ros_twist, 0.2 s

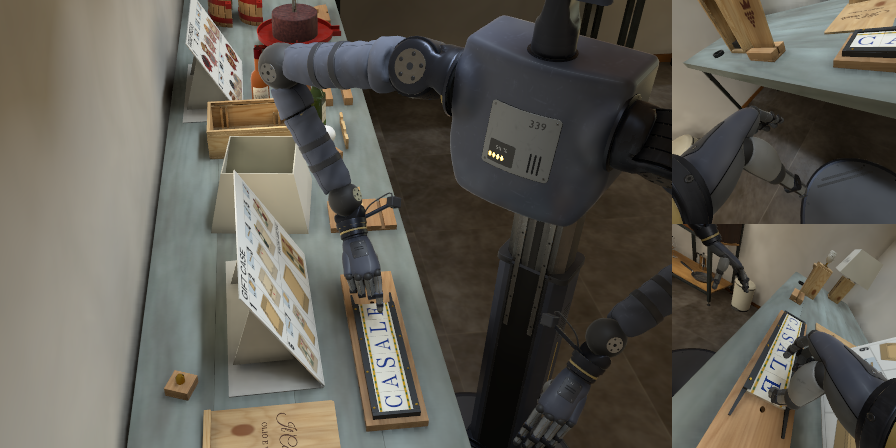R 162 -242 857, -2 26 -97, 70 69 17, 34, tips 15 15 124, 15 84 126, 6 44 74, -10 40 66, -22 39 60. L 187 150 771, 4 -31 -95, -99 -11 -1, 96, tips 15 12 123, 21 -106 124, 4 -106 125, -12 -107 122, -28 -104 102. Base. Camera 1149 413 1960, -63 -49 -61, -61 79 0

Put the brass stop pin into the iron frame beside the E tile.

right_twist: {linear: {x: -0.001, y: 0.001, z: 0.009}, angular: {x: 0.00, y: 0.00, z: 0.00}}
right_gripper: {position: 0.040}
right_thumb: {thumb_x: 0.001, thumb_y: -0.008, thumb_z: 0.000}
right_index: {index_x: 0.000, index_y: 0.000, index_z: 0.000}
right_middle: {middle_x: 0.000, middle_y: 0.000, middle_z: 0.000}
right_ring: {ring_x: 0.000, ring_y: 0.000, ring_z: 0.000}
right_little: {little_x: 0.000, little_y: 0.000, little_z: 0.000}
left_twist: {linear: {x: 0.000, y: 0.000, z: 0.000}, angular: {x: 0.00, y: 0.00, z: 0.00}}
left_gripper: {position: 0.096}
left_thumb: {thumb_x: 0.000, thumb_y: 0.000, thumb_z: 0.000}
left_index: {index_x: 0.000, index_y: 0.000, index_z: 0.000}
left_middle: {middle_x: 0.000, middle_y: 0.000, middle_z: 0.000}
left_ring: {ring_x: 0.000, ring_y: 0.000, ring_z: 0.000}
left_little: {little_x: 0.000, little_y: 0.000, little_z: 0.000}
cmd_vel: {linear: {x: 0.000, y: 0.000}, angular: {z: 0.00}}
